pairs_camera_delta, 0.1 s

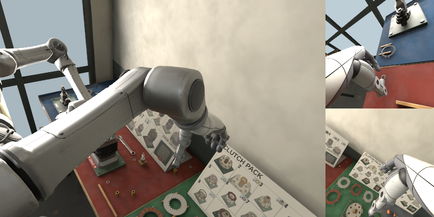R 75 102 537, -11 81 58, 80 -27 53, 104, tips 9 -10 133, 25 112 135, 7 113 135, -11 113 131. L -545 117 1276, -14 80 58, 91 34 -25, 13, tips 16 -30 122, 18 -71 124, 7 -47 80, -11 -43 72. Base. Camera 1757, 11 -81 -58

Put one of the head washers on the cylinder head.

R: position x=+0 y=+0 z=+0 | L: position x=-1 y=+9 z=+6 rotation rx=+0.0 ry=+0.1 rz=-0.1 grip=+1 thumb thumb_x=+0 thumb_y=+0 thumb_z=+0 index index_x=+0 index_y=+0 index_z=+0 middle middle_x=+0 middle_y=+0 middle_z=+0 ring ring_x=+0 ring_y=+0 ring_z=+0 | base forward=+0 left=+0 turn_left=+0.0
